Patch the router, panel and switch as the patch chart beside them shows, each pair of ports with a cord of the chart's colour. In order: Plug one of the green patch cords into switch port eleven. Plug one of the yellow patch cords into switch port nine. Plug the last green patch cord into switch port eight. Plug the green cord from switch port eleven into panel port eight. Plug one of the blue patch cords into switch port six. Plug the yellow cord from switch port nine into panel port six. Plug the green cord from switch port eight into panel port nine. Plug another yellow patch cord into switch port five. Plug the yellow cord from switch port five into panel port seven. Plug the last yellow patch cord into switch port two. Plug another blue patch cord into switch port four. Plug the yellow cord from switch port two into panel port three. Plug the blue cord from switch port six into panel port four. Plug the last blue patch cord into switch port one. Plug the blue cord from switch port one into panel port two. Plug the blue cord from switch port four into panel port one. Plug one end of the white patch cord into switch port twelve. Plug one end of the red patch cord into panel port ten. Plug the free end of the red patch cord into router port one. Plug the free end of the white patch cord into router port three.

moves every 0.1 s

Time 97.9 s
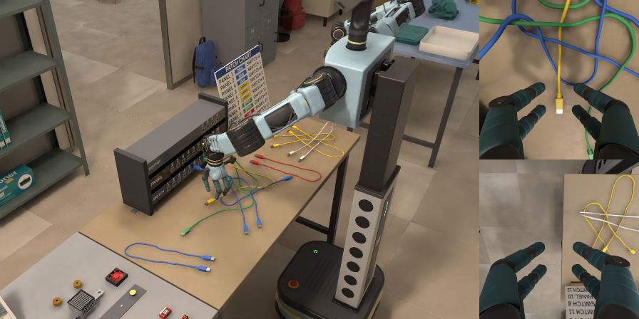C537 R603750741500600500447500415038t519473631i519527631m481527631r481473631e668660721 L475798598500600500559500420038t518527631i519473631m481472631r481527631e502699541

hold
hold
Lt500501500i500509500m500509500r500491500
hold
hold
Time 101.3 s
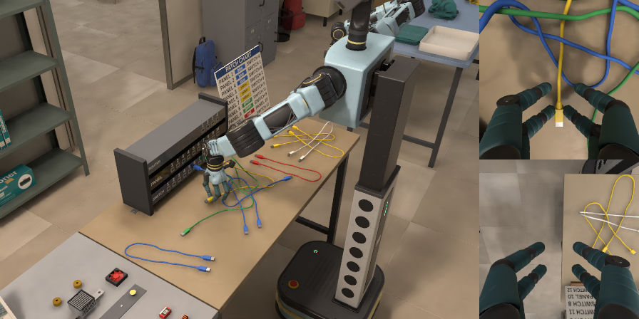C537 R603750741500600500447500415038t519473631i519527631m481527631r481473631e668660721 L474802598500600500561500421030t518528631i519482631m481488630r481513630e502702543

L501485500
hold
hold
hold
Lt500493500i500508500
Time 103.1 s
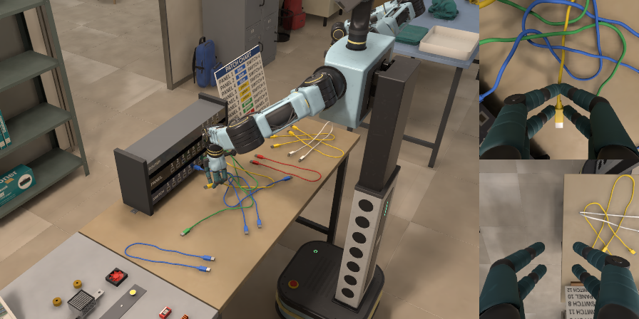C537 R603750741500600500447500415038t519473631i519527631m481527631r481473631e668659721 L475789603500600501544500410000t518506630i519495626m481488630r481513630e501696541

L501469531500564500500e490493515
L498470532500567500500e489493518
L495471532500564500500
L491471539500550500500
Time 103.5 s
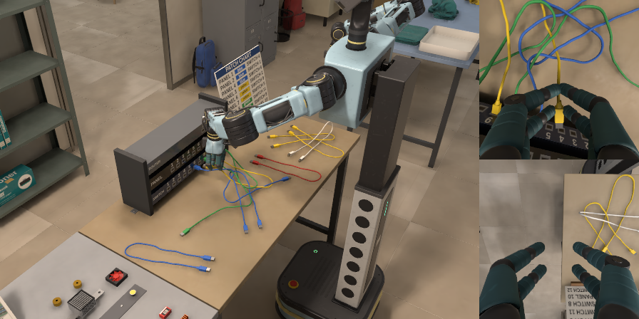C537 R603750741500600500447500415038t519473631i519527631m481527631r481473631e668660721 L475778614500600500468500405000t518506630i519495626m481488630r481513630e497694547

L487473545500532500500
L487488543500515500500
L490505534500506500500
L494511519
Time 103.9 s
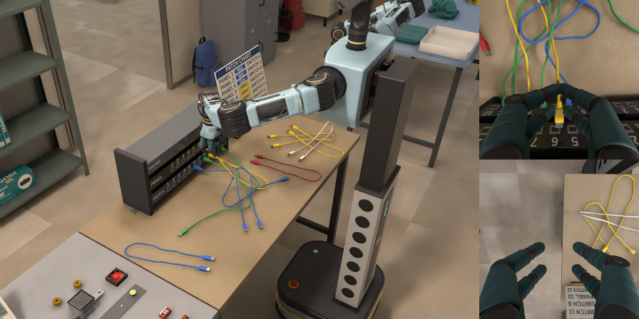C537 R603750741500600500447500415038t519473631i519527631m481527631r481473631e668660721 L471773627500600500443500418000t518506630i519495626m481488630r481513630e493694559

hold
L500502500
hold
hold
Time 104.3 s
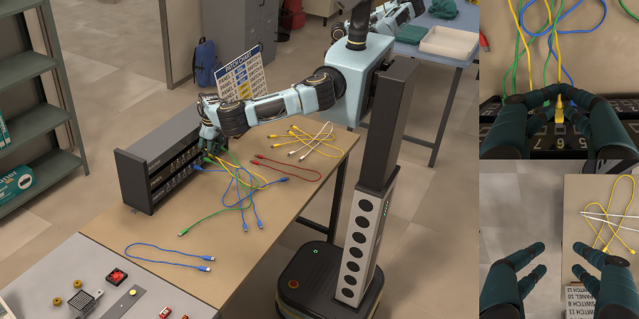C537 R603750741500600500447500415038t519473631i519527631m481527631r481473631e668659721 L469775631500600500442500418000t518506630i519495626m481488630r481513630e493695562

hold
L499501501500498500500
L497501502500496500500
L497501502
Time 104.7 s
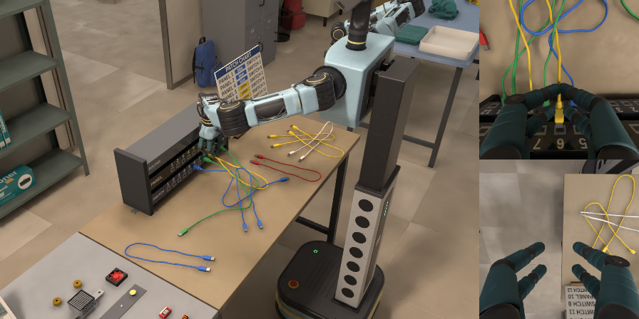C537 R603750741500600500447500415038t519473631i519527631m481527631r481473631e668660721 L469776631500600500444500417000t518506630i519495626m481488630r481513630e493696562

L496500502
L496500502
L496499502
L496499502
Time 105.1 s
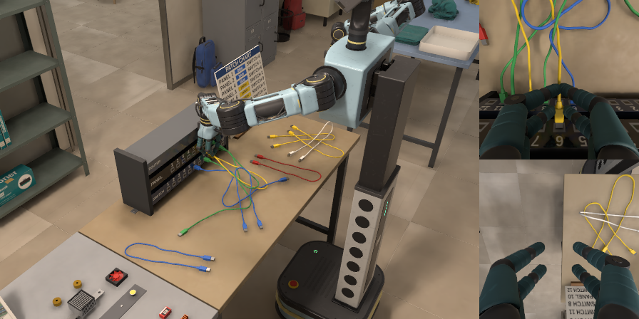C537 R603750741500600500447500415038t519473631i519527631m481527631r481473631e668660721 L467776632500600500445500416000t518506630i519495626m481488630r481513630e493696564

L495499502
L496499502
hold
hold
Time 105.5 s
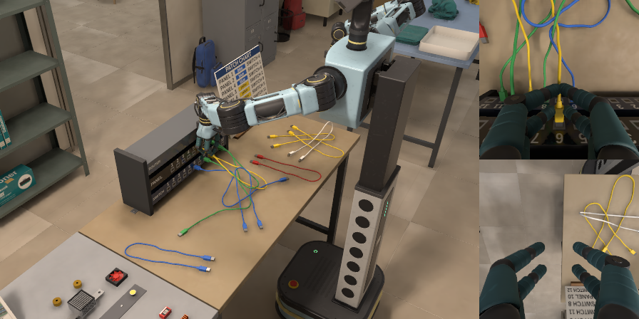C537 R603750741500600500447500415038t519473631i519527631m481527631r481473631e668660721 L467776633500600500445500416000t518506630i519495626m481488630r481513630e492696565

hold
Lt500498501i500496504m500496501r500503501
Li500496504
Lt500497501i500496504
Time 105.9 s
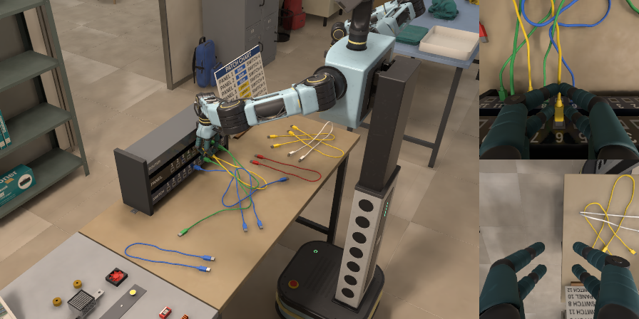C537 R603750741500600500447500415038t519473631i519527631m481527631r481473631e668660721 L466776633500600500445500416000t518506631i519493629m481486630r481514630e492696565

Lt500495500i500500503m500498501
Lt500495500i500502502
Lt500497499i500504500
Lt500499499i500503499m500501500r500499500
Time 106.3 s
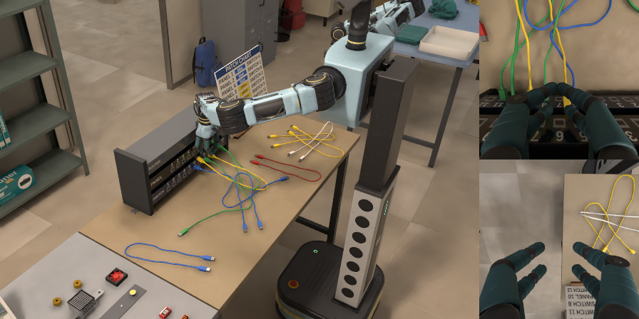C537 R603750741500600500447500415038t519473631i519527631m481527631r481473631e668660721 L466776633500600500445500416000t518504632i519491632m481484631r481515631e492696565

Lt500497497i500507497m500506498r500495499
hold
hold
hold
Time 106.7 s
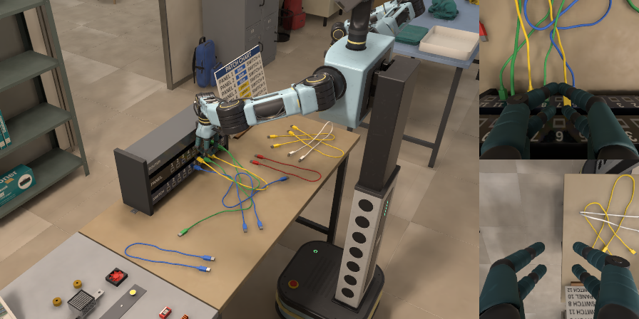C537 R603750741500600500447500415038t519473631i519527631m481527631r481473631e668660721 L466776633500600500445500416000t518505631i519492631m481488630r481512630e492696565

Li500505498m500501500
L500499499
L497499501t500497498
L494498503i500504498
L492498505
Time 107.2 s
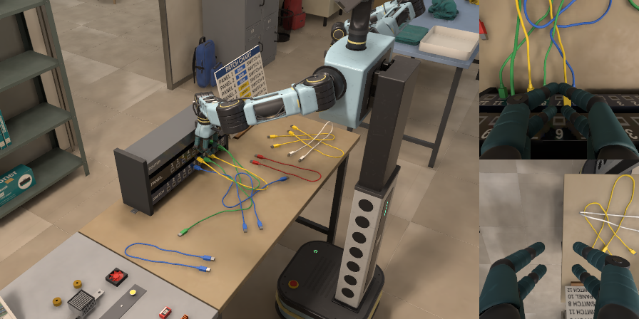C537 R603750741500600500447500415038t519473631i519527631m481527631r481473631e668660721 L465775634500600500445500416000t518505631i519493631m481489629r481511630e492696566

L492498505
L495500502
L499500499
L504500497
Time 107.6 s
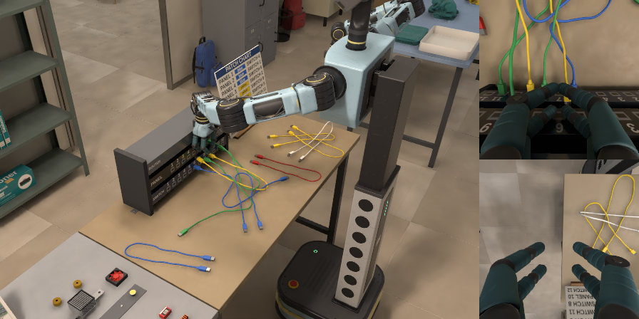C537 R603750741500600500447500415038t519473631i519527631m481527631r481473631e668660721 L463775635500600500445500416000t518505631i519493631m481489629r481511630e492696568

L505499496t500497499
hold
hold
Li500503498
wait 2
L501499499t500499499i500501499m500499500r500501500
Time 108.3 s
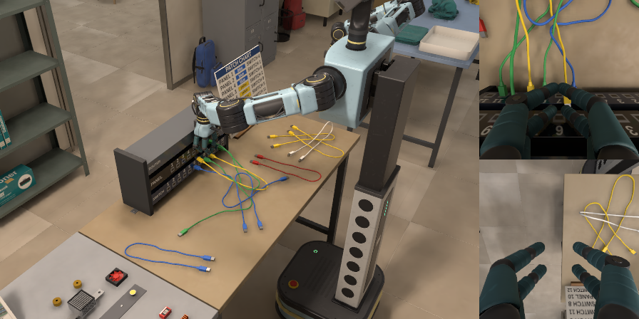C537 R603750741500600500447500415038t519473631i519527631m481527631r481473631e668660721 L464775634500600500445500416000t518505631i519492630m481489629r481511630e492696567

L502500497501499502500t500507500i500495501m500495501r500505501
L503506493505498508500t500516500i500487501m500491501r500509501
L503513488509497514500t500517500i500485501m500490501r500510501
L504518486511497518500i500489500e507501468
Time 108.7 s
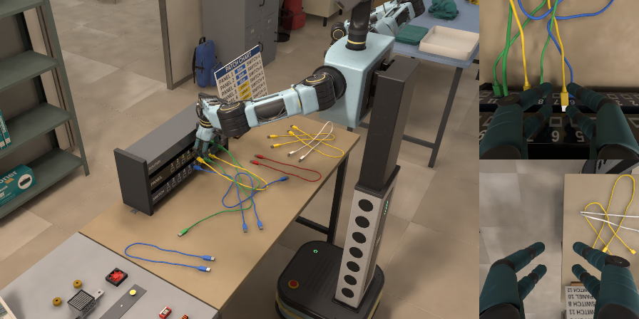C537 R603750741500600499447500415038t519473631i519527631m481527631r481473631e668660721 L464778632489599506447499415023t518520631i519481631m481481630r481519631e493697562

L504518486511497517500m500496501
L504512490508498512500t500501500i500498500
hold
hold
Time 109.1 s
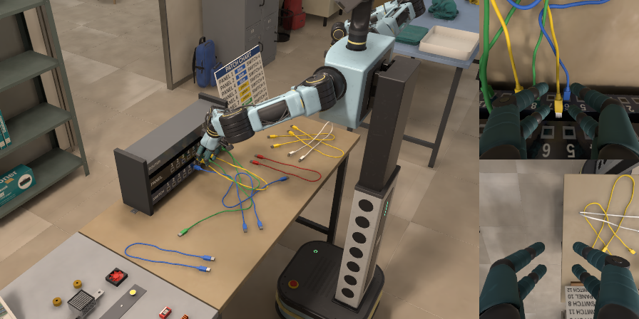C537 R603750741500600500447500415038t519473631i519527631m481527631r481473631e668660721 L465782629476596514449500414029t518523631i519477631m481479631r481521631e495697554

Lt500499500i500501500
hold
hold
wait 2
L500504500502499504500t500498500i500504499m500505499r500496499
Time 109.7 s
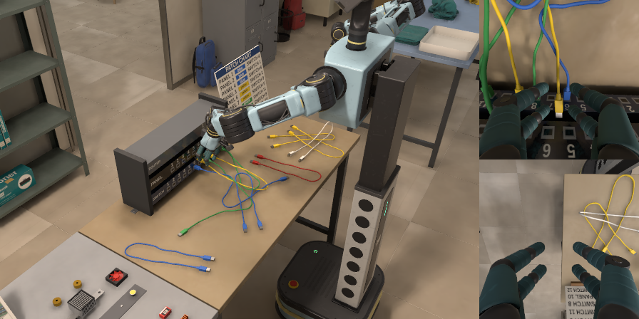C537 R603750741500600500447500415038t519473631i519527631m481527631r481473631e668660721 L465782629476596514449500414027t518522631i519478631m481479631r481521631e495697554

L499509501504498506500t500490497i500515495m500516495r500485495
L498512501504498506500t500496499i500507498m500507498r500493498
L497512501t500489496i500517494m500517493r500483494
L497511501t500504502i500493503m500492503r500507503
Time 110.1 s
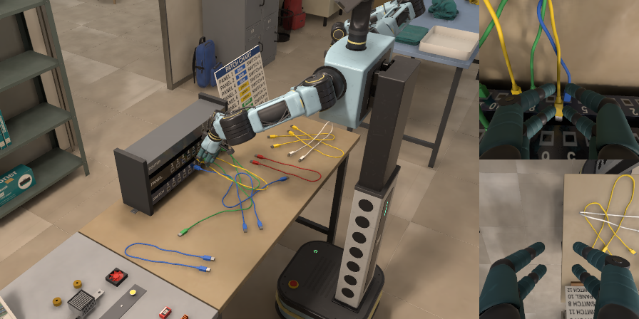C537 R603750741500600500447500415038t519473631i519527631m481527631r481473631e668660721 L464785630470594517451500413010t518515629i519488628m481489628r481511628e496699554

L498508501i500492503m500491503r500508503
L498505500m500487505
Lm500491502r500507502
L500501499m500497500
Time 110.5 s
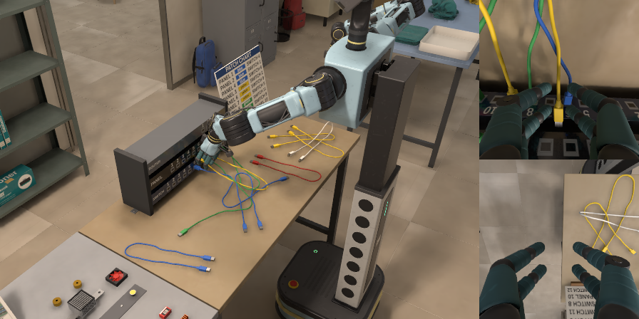C537 R603750741500600500447500415038t519473631i519527631m481527631r481473631e668660721 L463788631470594517451500413021t518519631i519481631m481481631r481518631e496700555

Lr500501500
Lm500501500
Lm500501500
hold
Lt500495500i500505500m500505500r500495500
Lm500505500
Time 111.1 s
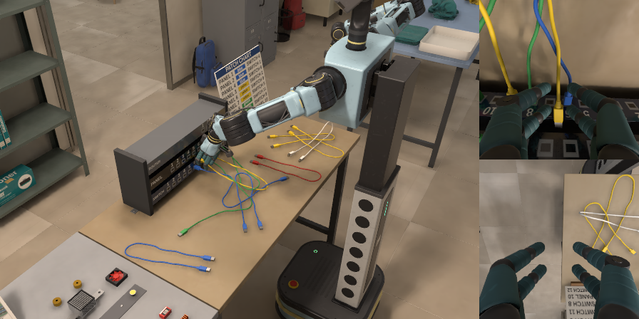C537 R603750741500600500447500415038t519473631i519527631m481527631r481473631e668660721 L463788631470594517451500413019t518517631i519482631m481482631r481518631e496700555

Lt500495500m500505500
Lt500495500i500505500m500505500r500495500
Lt500495500i500505500m500505500r500495500
Lt500495500i500505500m500505500r500495500
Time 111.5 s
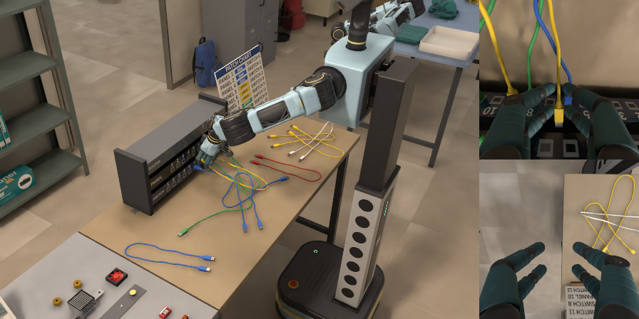C537 R603750741500600500447500415038t519473631i519527631m481527631r481473631e668660721 L463788631470594517451500413008t518512631i519487631m481486632r481514631e496700555

Lt500495500i500505500m500500499r500501500
Lt500495500i500505500m500500499r500501499
Lt500495500i500505500
Lt500494500i500506500
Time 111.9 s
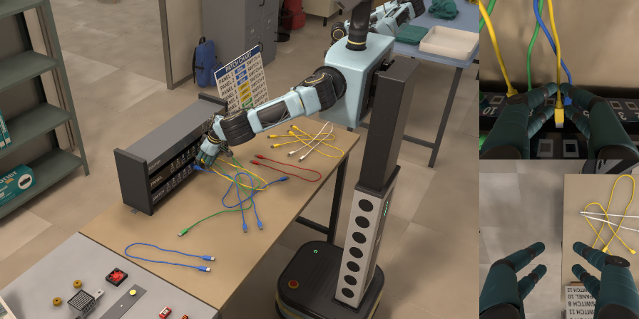C537 R603750741500600500447500415038t519473631i519527631m481527631r481473631e668660721 L463788631470594517451500413001t518508632i519490632m481486631r481515631e496700555

Lt500493499i500507499
Lt500496498i500505498m500502499r500498499
Lt500483491i500523487m500521491r500480491
Lt500472482i500539472m500536478r500464478
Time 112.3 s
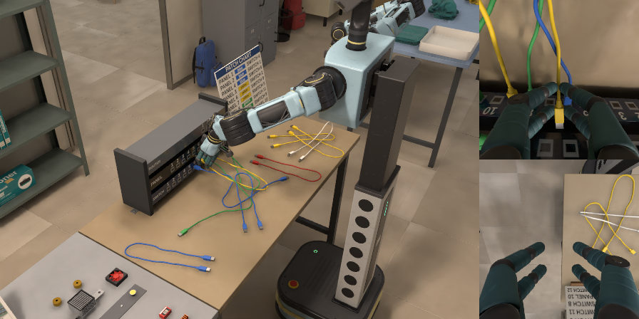C537 R603750741500600500447500415038t519473631i519527631m481527631r481473631e668660721 L463788631470594517451500413001t518507633i519490632m481488630r481513630e496700555

Lt500465474i500546459m500544466r500456466
Lm500542466
Li500546459r500458467
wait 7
L505501497
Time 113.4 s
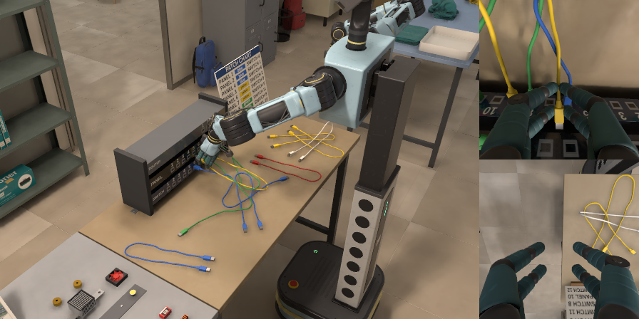C537 R603750741500600500447500415038t519473631i519527631m481527631r481473631e668660721 L463788631470594517451500413000t518507632i519491632m481489630r481512630e496700555

L509501495
L515496493500500499500
L517489493498501496500
L514481496489503483500
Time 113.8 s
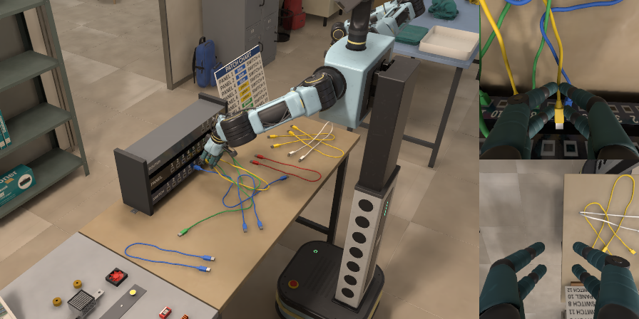C537 R603750741500600500447500415038t519473631i519527631m481527631r481473631e668660721 L468786629473595516450500413000t518507632i519491632m481489630r481512630e496700553

L508474501482506472500
L503469508484505473500
L501469511491504483500
L501478508
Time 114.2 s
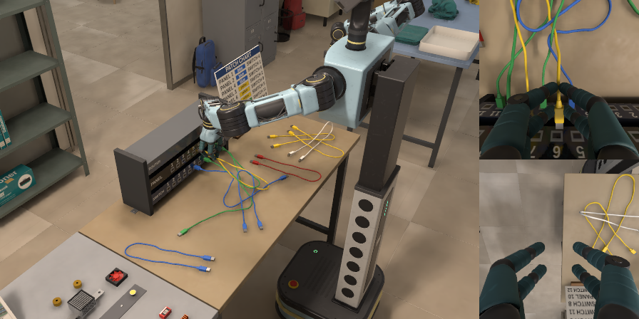C537 R603750742500600499447500415038t519473631i519527631m481527631r481473631e668660721 L469777630499600500446500416000t518507632i519491632m481489630r481512630e493696561

L501488503
hold
hold
hold
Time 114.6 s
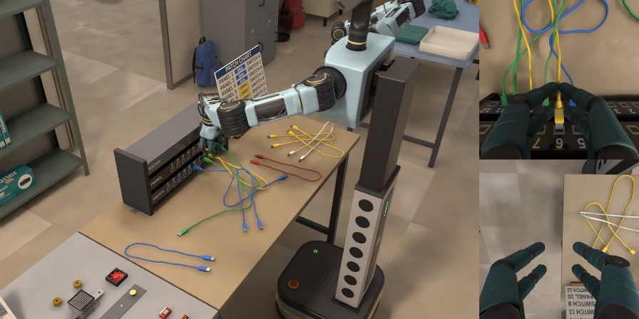C537 R603750741500600500447500415038t519473631i519527631m481527631r481473631e668660721 L470775631500600500446500416000t518507632i519491632m481489630r481512630e493695562

hold
hold
hold
hold
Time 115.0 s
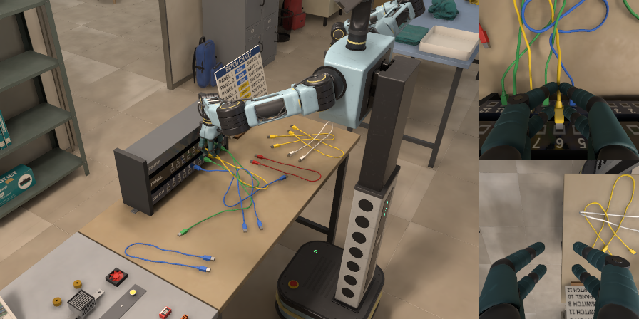C537 R603750741500600500447500415038t519473631i519527631m481527631r481473631e668660721 L470775631500600500446500416000t518507632i519491632m481489630r481512630e493695562

L498501500498501496500
L495502501497502494500
L494502502497502494500
L495501503
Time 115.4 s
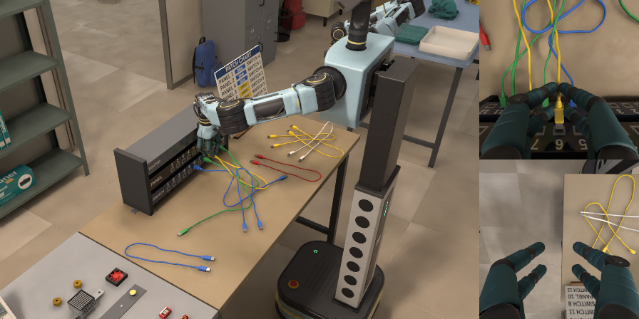C537 R603750741500600500447500415038t519473631i519527631m481527631r481473631e668660721 L468776632505600497444501417000t518507632i519491632m481489630r481512630e492696565

L496500502499501499500
L496499502
L496499502500500501500
L495499503
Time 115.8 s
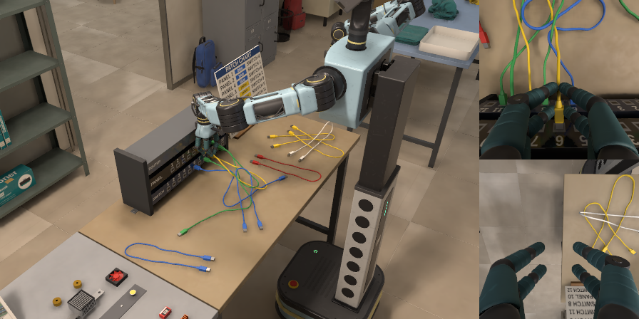C537 R603750741500600500447500415038t519473631i519527631m481527631r481473631e668660721 L466776633506600496444500417000t518507632i519491632m481489630r481512630e492696567

L495499503502500503500e499497502
L495499503504500505500e499496498
L494498503504500505500
L494498503503500504500
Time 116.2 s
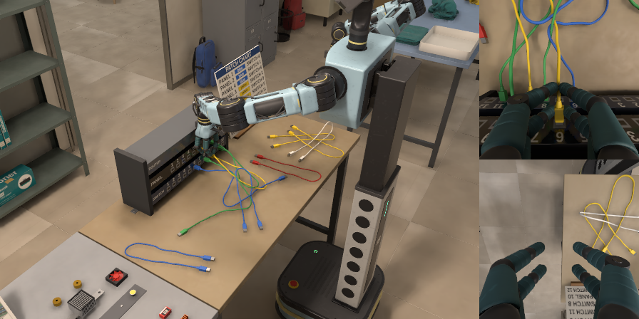C537 R603750741500600500447500415038t519473631i519527631m481527631r481473631e668660721 L466776633502600499444500417000t518507632i519491632m481489630r481512630e492696567

L495498502
hold
hold
hold
L495499503
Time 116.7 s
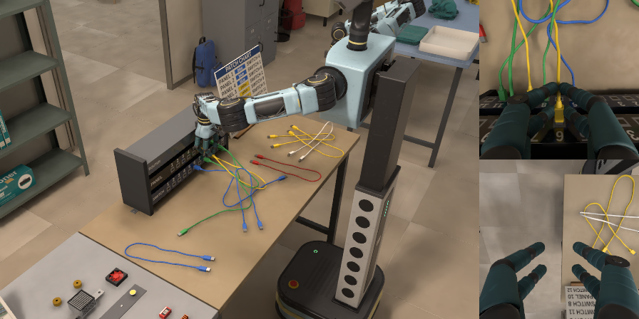C537 R603750741500600500447500415038t519473631i519527631m481527631r481473631e668660721 L465776633501600499444500417000t518507632i519491632m481489630r481512630e492695567

L493500503
L492500505
L491499505
L491499505
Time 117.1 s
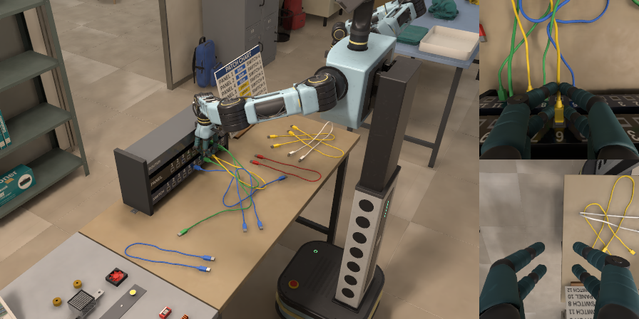C537 R604750741500600500447500415038t519473631i519527631m481527631r481473631e668660721 L465776634501600499444500417000t518507632i519491632m481489630r481512630e492696568

hold
L493500503
L496499502
hold
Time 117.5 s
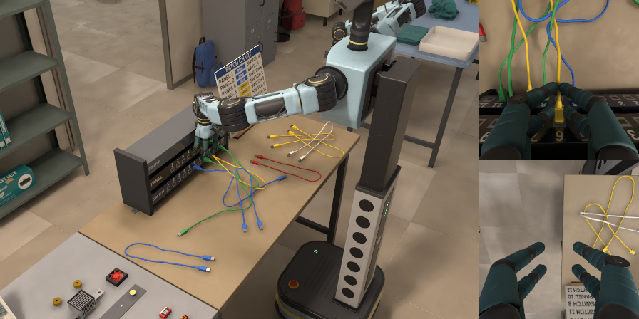C537 R603750741500600500447500415038t519473631i519527631m481527631r481473631e668660721 L465776634501600500444500417000t518507632i519491632m481489630r481512630e492696567

hold
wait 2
L497500501
hold
L494500504
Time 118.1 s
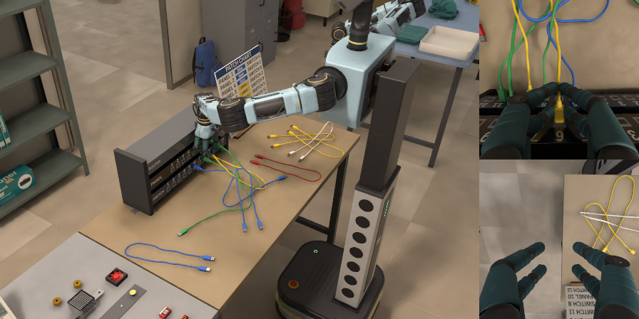C537 R603750741500600500447500415038t519473631i519527631m481527631r481473631e668660721 L465776634501600500444500417000t518507632i519491632m481489630r481512630e492696567

L490499506
L489499506
hold
L492500504
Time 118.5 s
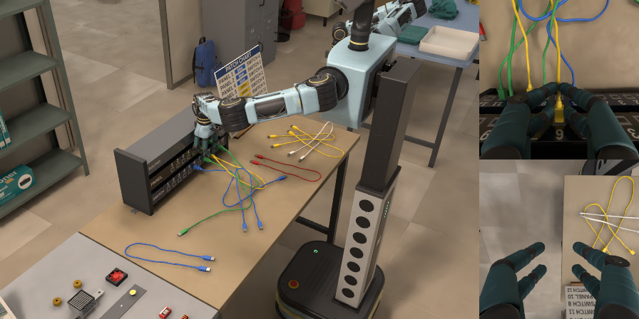C537 R604750741500600500447500415038t519473631i519527631m481527631r481473631e668660721 L464776634501600500443500417000t518507632i519491632m481489630r481512630e492696569

L496500502
L497499501
hold
hold
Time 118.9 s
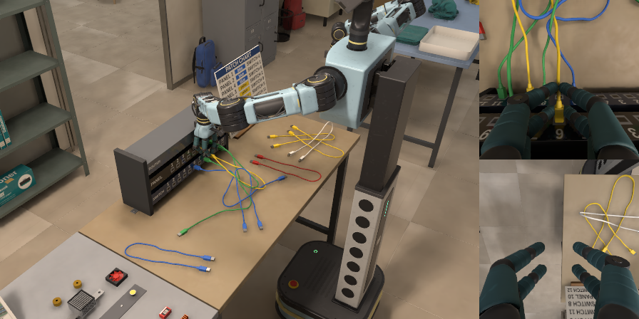C537 R603750741500600500447500415038t519473631i519527631m481527631r481473631e668660721 L464776634501600500444500417000t518507632i519491632m481489630r481512630e492696568

hold
L499500500t500470478i500542465m500538471r500462472
L501498498t500488491i500522485m500520488r500480489
L503488493t500511498i500494497m500495499r500505499
L506477484t500519499i500482499m500485501r500515501
